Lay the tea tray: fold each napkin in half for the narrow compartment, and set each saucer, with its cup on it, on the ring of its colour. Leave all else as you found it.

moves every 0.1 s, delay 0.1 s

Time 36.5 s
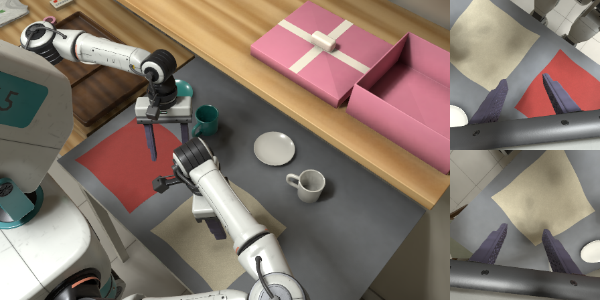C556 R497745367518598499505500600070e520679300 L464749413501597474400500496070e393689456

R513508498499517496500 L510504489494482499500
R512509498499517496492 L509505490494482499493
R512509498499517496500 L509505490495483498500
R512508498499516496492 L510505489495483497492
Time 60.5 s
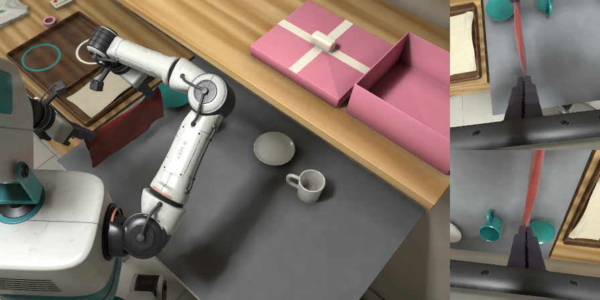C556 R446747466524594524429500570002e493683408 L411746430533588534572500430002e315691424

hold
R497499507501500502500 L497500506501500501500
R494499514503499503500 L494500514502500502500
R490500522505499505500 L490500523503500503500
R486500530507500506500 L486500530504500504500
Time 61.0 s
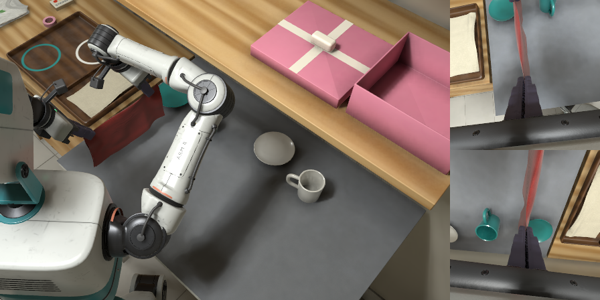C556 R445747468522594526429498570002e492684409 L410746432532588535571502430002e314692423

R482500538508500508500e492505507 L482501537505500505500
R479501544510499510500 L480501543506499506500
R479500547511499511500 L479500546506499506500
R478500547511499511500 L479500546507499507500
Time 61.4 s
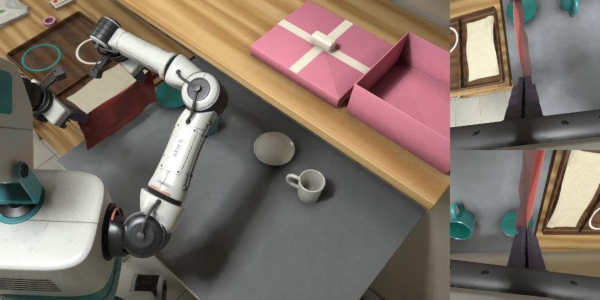C556 R438747485511592537430481568002e489686412 L402747449526587541571512431002e310694423

R477500547511499511500 L477501546507499507500
R477501547511500511500 L477501545507499506500e495501498
R476502546512500511500 L477502545507500506500
R475502545512499511500 L476501544507500507500
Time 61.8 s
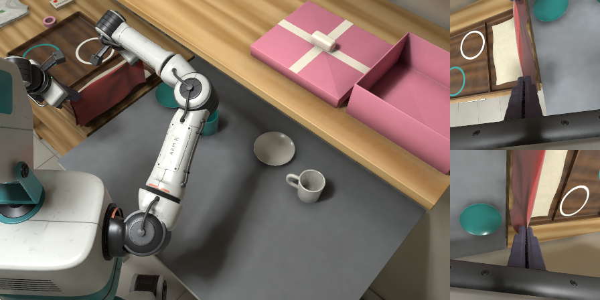C556 R428747505496586550434460564002e483693417 L393747469517585550570525433002e308695422

R474503545511499511500 L474503543507499507500
R473504545511500512500 L474504543507499507500
R472504544512500512500 L473505543507500507500
R473505541512500511500 L474505541507500506500
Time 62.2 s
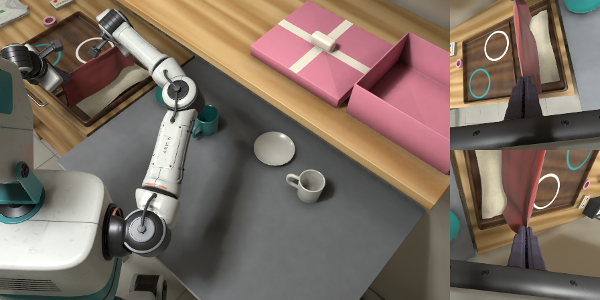C556 R417749525482576563442440556002e475701423 L382748488508581558567539437002e306698423

R479507533510500509500 L480506532506499505500
R487509524508500507500 L488509522505499505500
R496511513505500505500 L498512511504500504500
R504515503 L504515502503500503500e506502503
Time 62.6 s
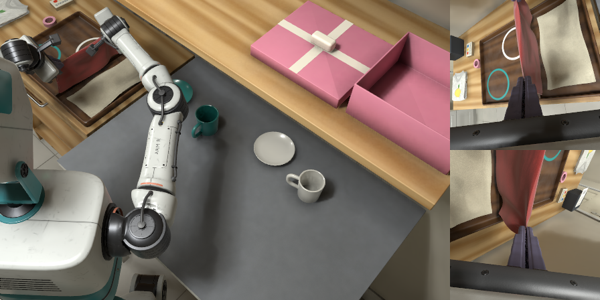C556 R408752539473563573451426546002e465711426 L373752502501576564564549441002e306701423

R511520492499499500500 L512519492
R518523485497500497500 L518522485
R520525482496500495500e522496496 L520526482
R518526483495500495500 L518526483
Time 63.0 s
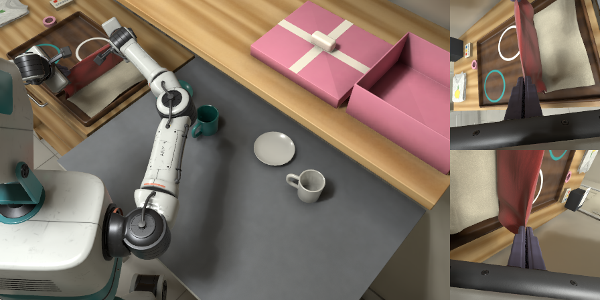C556 R412760537473563572451426546002e472713425 L378760500499575567562553442002e310703425

R517526484494500494500 L517527484
R516527485494500494500 L516527485
R515525486494500494500 L516525485
R515523486495500495500 L515523486
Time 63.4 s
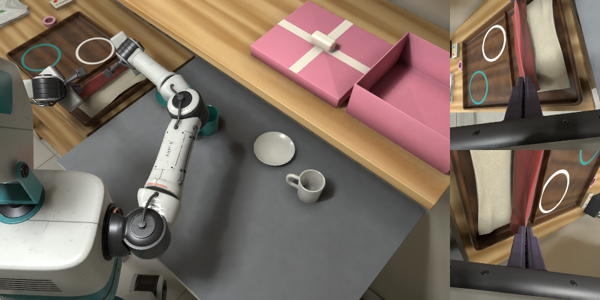C556 R420772530478571567445434551002e478713424 L385771493499575567562553442002e315707428

R513520488495500495500 L512519489
R510517490496500496500 L510516491
R507511493497500497500 L507511493
R505507495 L505507495
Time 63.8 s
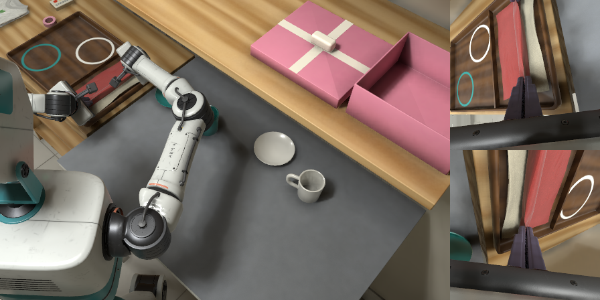C556 R425780525483576563441441555002e481715423 L390779488499575567562553442002e320712430

R503504498499500499500 L503504497
hold
R499500500
hold
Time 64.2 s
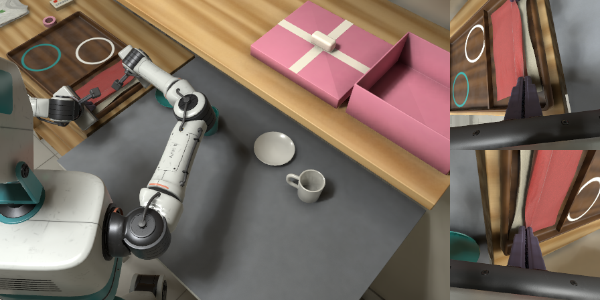C556 R427783523485578561440444557002e481715423 L392782486499575566562553442002e321713431

hold
R500500500500500500513 L500500500500500500513
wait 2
R501499500 L500498500
R502493499 L501491499499501499500
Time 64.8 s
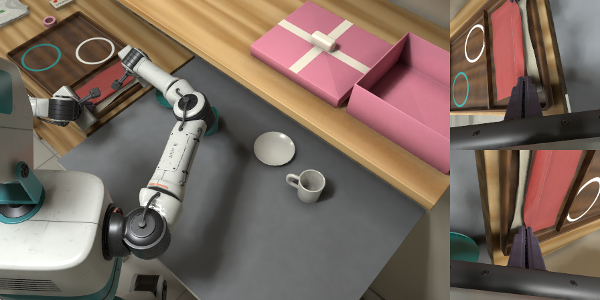C556 R427783523485578561440444557005e481715423 L392782486499575566562552442010e321713431

R502486497499500499500 L503482497498501498500
R503479496498500498500 L504472496497500496503
R503474497497500497506 L503466496495500495512e493481495
R504469497495500494500 L500461498492499492500
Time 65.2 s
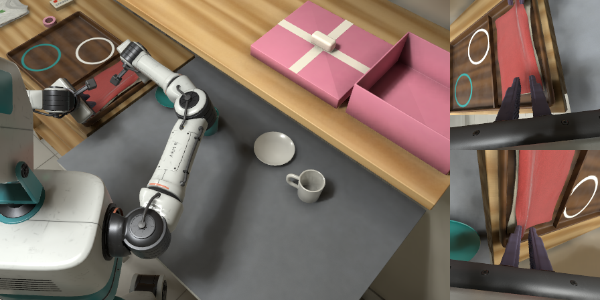C556 R428776522486579560439446558021e482712423 L393773485503577564564548440027e319710430

R503466497492499491511 L496461499489496489515
R507469493491498490500 L488473500489492490500
R512476488491498489518 L481487502491488492516
R522486483492496488500 L476497503492486493500
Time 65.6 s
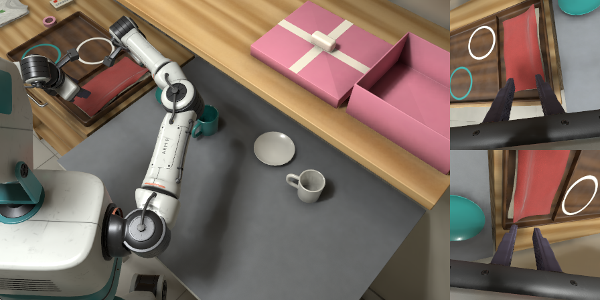C556 R431762520496587550431461562042e475704423 L390759485509585552575529440052e313703427

R527494478493494487520 L473503502492485493516
R532501474495494487500 L472506502493484493500
R533504472495493488519 L472506503494484493515
R533506472495492488500 L472505503494484493500
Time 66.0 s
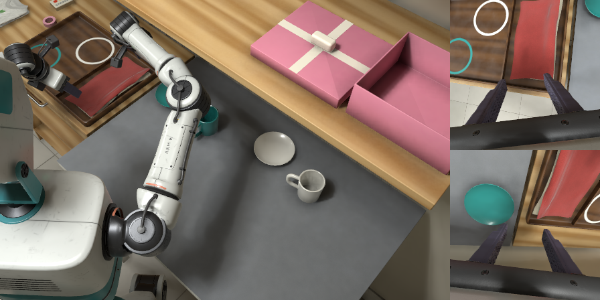C556 R441760511508590543422479559070e479699421 L380760486508589545588515454075e306705425

R532506473496492488511 L473505503494485493510
R526505478497494490500 L477504502495487494500
R520504483497496493500 L482503501497490495500
R511502491498498496500 L490502501498494497500
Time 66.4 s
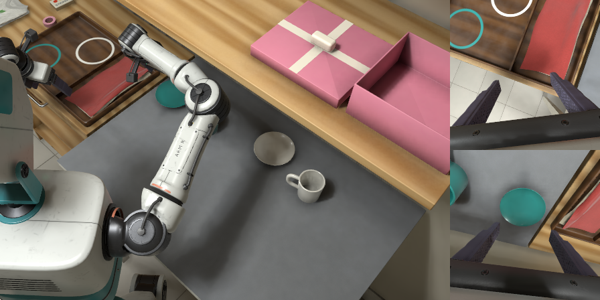C556 R454762500518590539414496550100e490696416 L368762487508592539597502474100e299708421

hold
hold
R500501500500500500500 L500500500
hold
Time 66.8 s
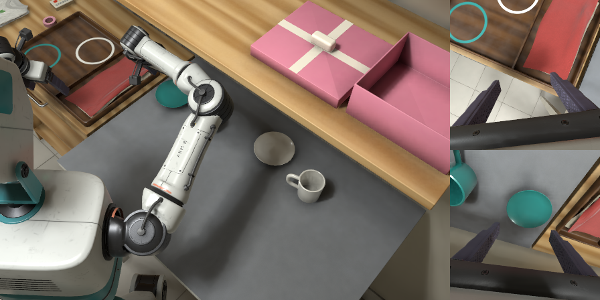C556 R457763497521590538413500549100e492696415 L366762487509592537598499479100e298709421

R500500500
B500500499
B500500494
B500500485
B500500473
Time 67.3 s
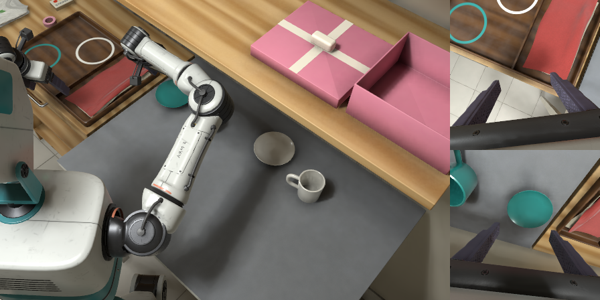C556 R458763497521590538413500549100e492696414 L367762487509592537598499479100e298708421

R501500499e499496499 L501500500 B500500462
R502500499 B500500452
L501500500 B500500443
B500500436
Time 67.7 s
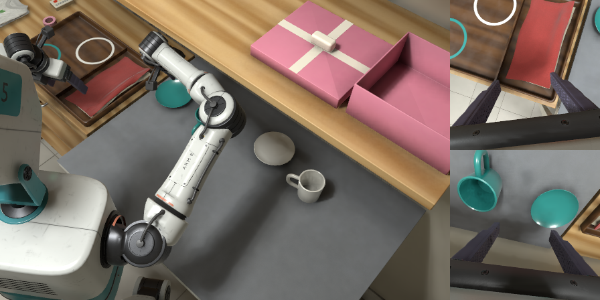C556 R475763489525590535419500558100e500695403 L383762490513592536595499468100e308709432

R501500500 L501500500 B500500430
L501500500 B500500426
B500500423
L500500500501501500500 B500500422
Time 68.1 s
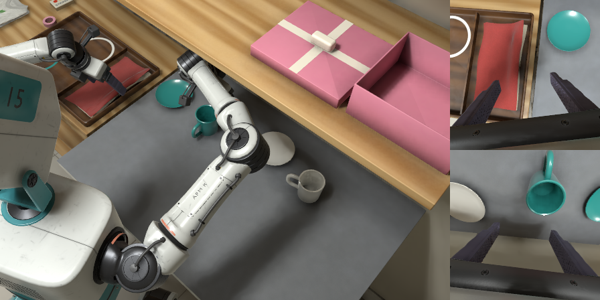C556 R505763470532590530433500574100e511695380 L415762490520592533586499449100e329709448

L500500500 B500500423
L500500500500500500500 B500500426
B500500430
B500500435
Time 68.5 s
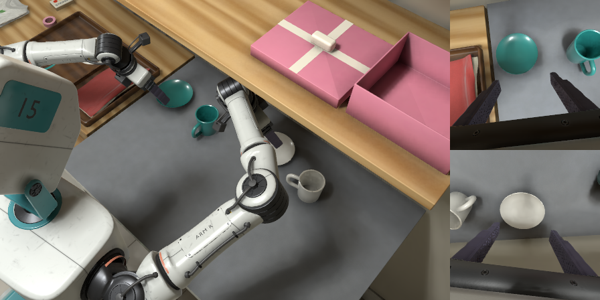C556 R532763441538590521452499588100e517695353 L450762481527592527571500430100e357709461

L499500500 B500500442
B500500451
B500500461
R499500501 B500500471
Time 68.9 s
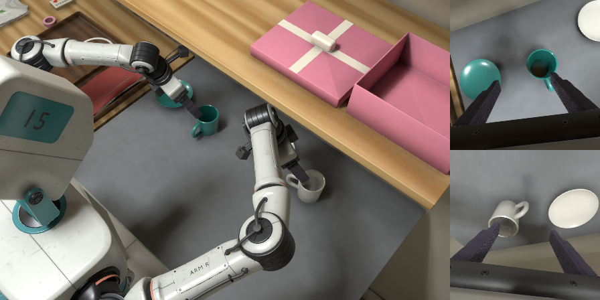C556 R548763416541590514468499595100e518695331 L474763470531592522558500418100e379709467

L499500501 B500500482
B500500492
R499500501 L499500501
L499500500
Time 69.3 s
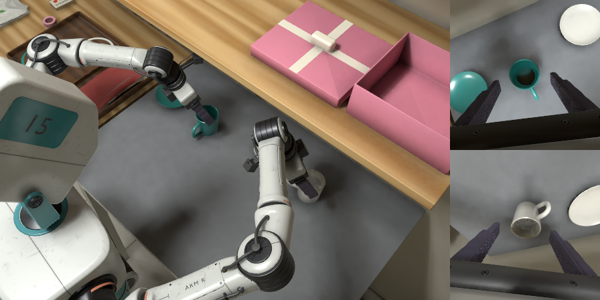C556 R552763406542590512474499597100e517695324 L482763465533592520552500415100e387709468

R500500501
hold
hold
hold
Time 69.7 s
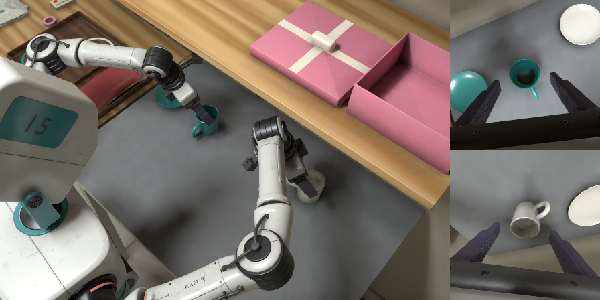C556 R552763407542590512474500597100e517695324 L481762465533592520552500415100e386709468

R504508501 L503508502
R508516502 L506516504
R512525504 L509525505
R513529504 L510530506500499500500
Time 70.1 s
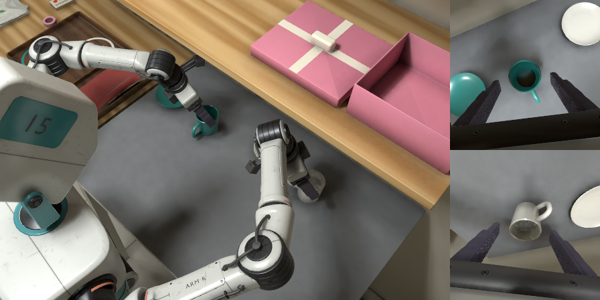C556 R554767407542590511474500597100e517697325 L483767466533592520552500415100e387710468

R513529504 L510529507
R513526504500500500460 L509526505500500499460
R510520503500500500460 L507521504500500499460
R507515502500500499460 L505515504501500500460
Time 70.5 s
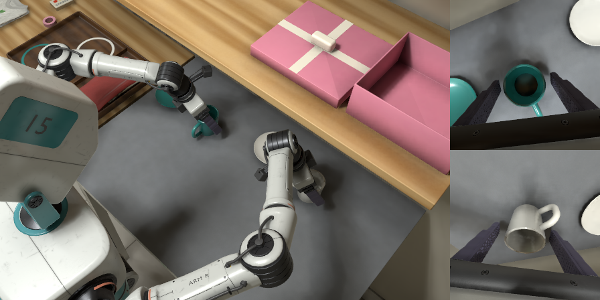C556 R560779409542590511474500597100e518704329 L487779469533592520553499415100e391716468

R504508501 L503508502501500500460
R501502500500500500460 L501503500500500500460
R500501500500500501490 L501503500499500500490
R500501500500500500490 L501503500500500500490
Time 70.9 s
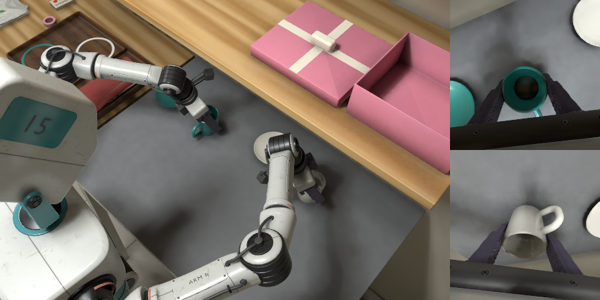C556 R561782410542590511474500597071e518706330 L488782470533592521553500415071e392718467

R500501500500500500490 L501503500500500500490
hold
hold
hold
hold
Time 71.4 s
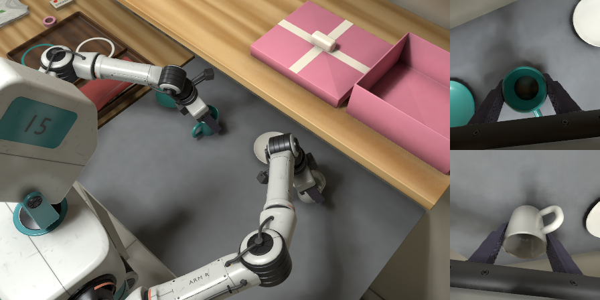C556 R561782410542590511474500597071e518706330 L488782470533592521553500415071e392718467

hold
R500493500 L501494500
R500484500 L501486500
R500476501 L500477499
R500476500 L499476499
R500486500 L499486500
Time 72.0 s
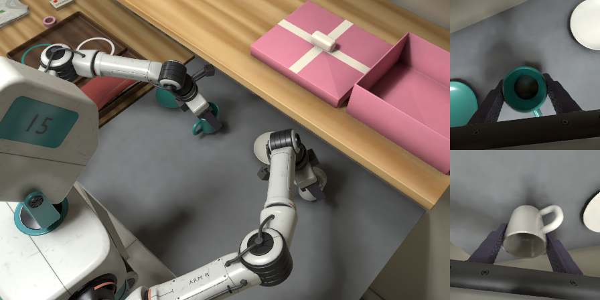C556 R561776410542590511474500597072e518703329 L489777469533592521553500415072e392716467

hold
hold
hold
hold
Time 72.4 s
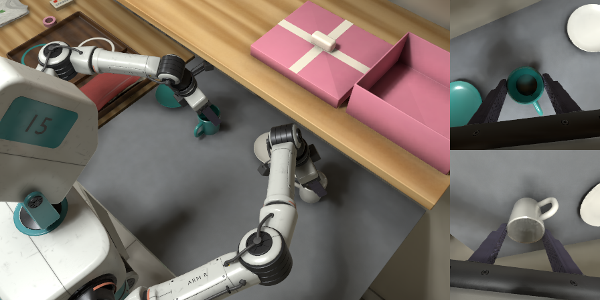C556 R561773409542590511474500597071e517702329 L488773469533592521553500415071e392714467

hold
R500501501
hold
hold
R501501501500500500529 L501500500500500500529
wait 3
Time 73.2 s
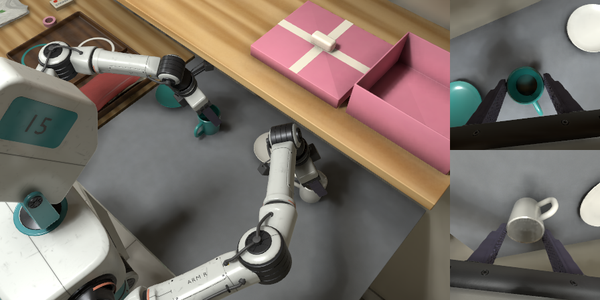C556 R561773410542590511474501597073e517702330 L488773469533592521553500415074e392714467

hold
hold
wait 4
R500499499
hold
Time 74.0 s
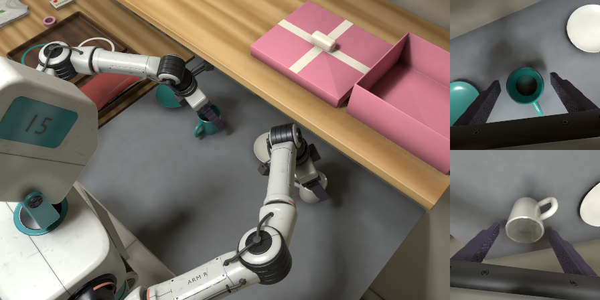C556 R562773410542590511474500597100e517702329 L488773469533592521553500415100e392714467

hold
hold
R500506500 L500506501
R501512500 L501512501
R502516500 L502516501
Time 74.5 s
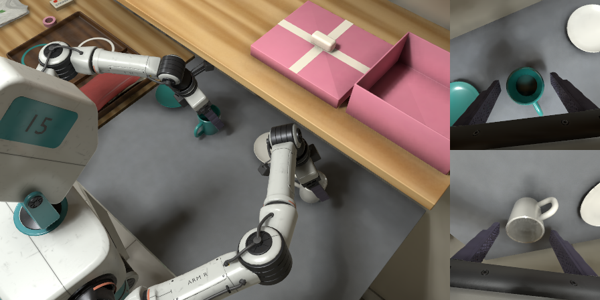C556 R562773410542590511474500597100e517702329 L488774470533592521553500415100e392714467

R502516501 L502516501
R502516501501500500500 L502515501
R502513500 L501513501
R501507500 L501508501
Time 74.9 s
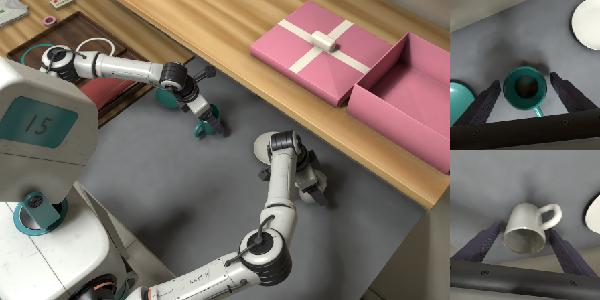C556 R562780410542590511474500597100e518706330 L489781470533592521553500415100e393718467

R500503500
L500500500
R500500499500500500460 L500499500500500500460
R500500500500500500460 L500499500500500500460
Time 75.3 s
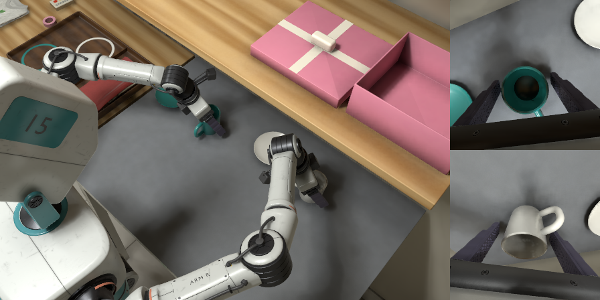C556 R563782410542590512474500597100e518707330 L490783470533592521553500415100e393719467

R500499500500500500460 L500500500500500500460
R500500500500500500460 L500500500500500500460
R500500500500500500460 L500500500500500500460
R500500500500500500490 L500500500500500500490
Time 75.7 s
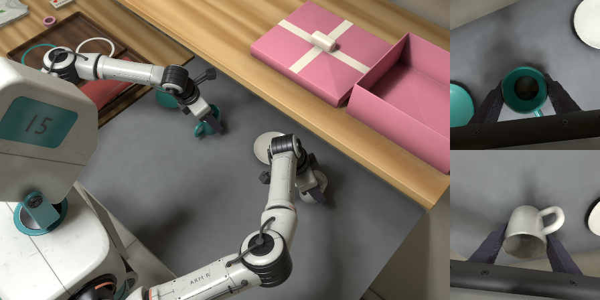C556 R563782410542590512474500597071e518707330 L490782470533592521553500415071e393719467

R500500500500500500490 L500500500500500500490
R500500500500500500490 L500500500500500500490
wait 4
R500491500 L500492500
R500483500 L500483500e499490500
R500477500 L500476500e501485499
R500477500 L499477500
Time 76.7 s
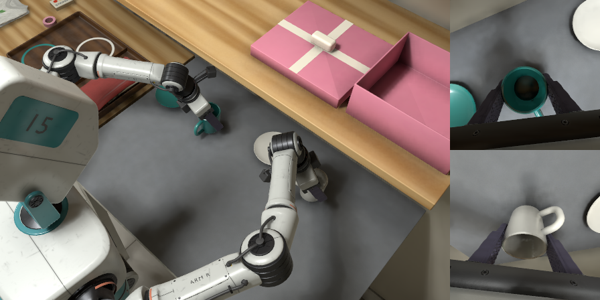C556 R563779410542590511474500597071e518705329 L490779470533592521553500415071e393717467

R500485500 L499486500
L500494500
hold
hold
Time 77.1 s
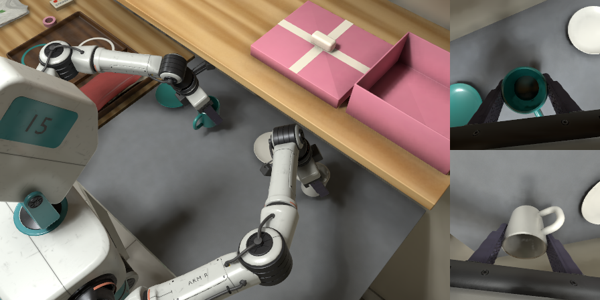C556 R563773410542590512474500597071e517703329 L489773470533592521553500415071e393713467

R496500506500497500500 L496500504500499500500
R491500513500493500500 L491500510500497500500
R486500521500489500500 L485500517500495500500
R483500526500485500500 L481501521500494500500
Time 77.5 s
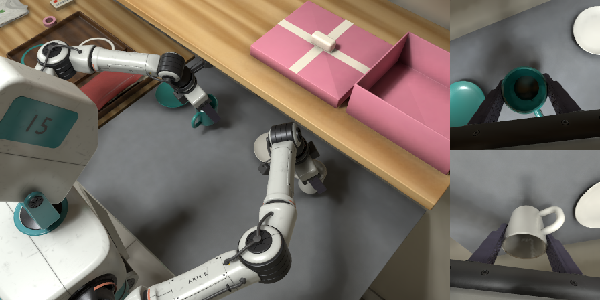C556 R560773413541590514468500595071e517703330 L487773473532592522556500417071e391713467

R481500529500483500500 L477501525500493500500
R480501530500483500500 L475501528500493500500
R479501532500483500500 L474501529500493501500
R480500532501483500500 L474501528500492501500
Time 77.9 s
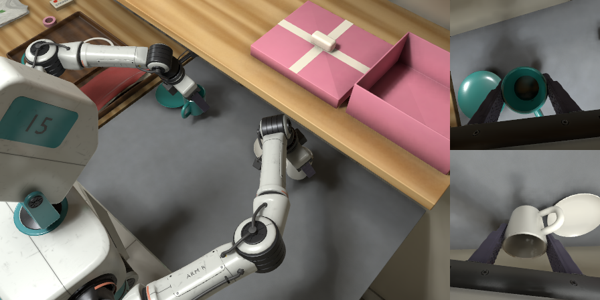C556 R553774425537590523448500585071e515705336 L478774483531592525563500422071e383714469

R480501531501483500500 L474501528500492500500
R480501530500483500500 L474501528500492500500
R480500530500483500500 L476501527500493500500
R481500528500484500500 L479500523500493500500
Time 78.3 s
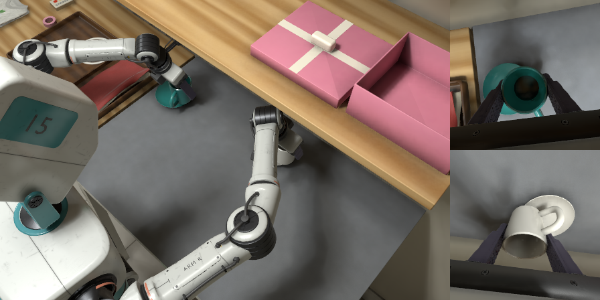C556 R543774440528590532425500566071e512708343 L466775497527592528573500431071e374715471

R486500522500488500500 L484500517500495500500
R490500515501492500500 L489500512501497500500
R495500508501495500500 L495499506
L498499502500499500500
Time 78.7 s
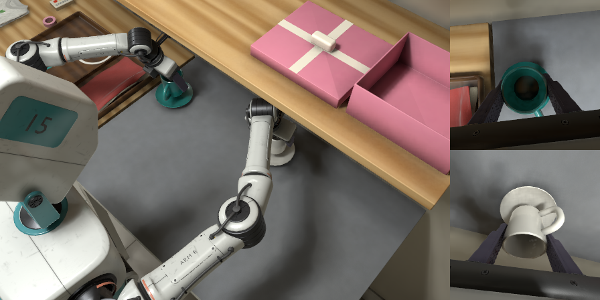C556 R538775448523590536416500554071e507711350 L460775504525592530577500436071e369716471

L500499500
hold
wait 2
R500503499 L500503500
R500508499 L500507500
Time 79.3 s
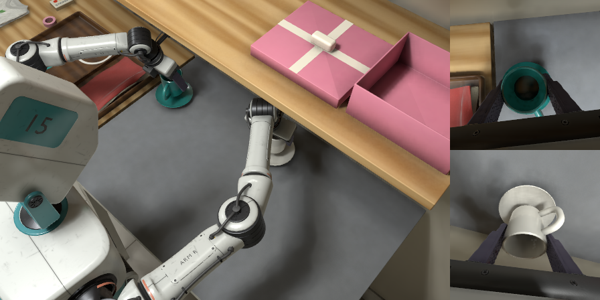C556 R537775449522590537415499552071e507711350 L459775504525592530577500437071e369716471

R500511499 L500510500
R499510499 L499510500
R499509499 L499510500e499501500
R500509500500500500529 L500509500500500500540e501499500
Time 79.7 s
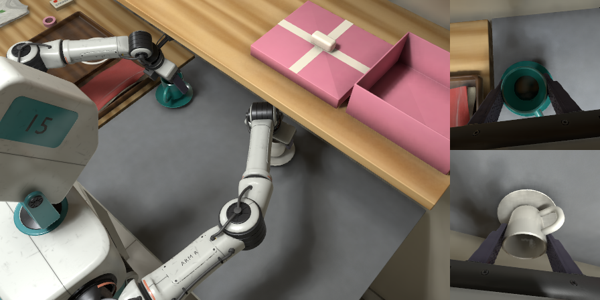C556 R538778449522590537415499552071e508713350 L460778505525592530577500437071e369718471

L500504500500500500540
L500501499500500500540
L500500499500500500540
L500500500500500500540
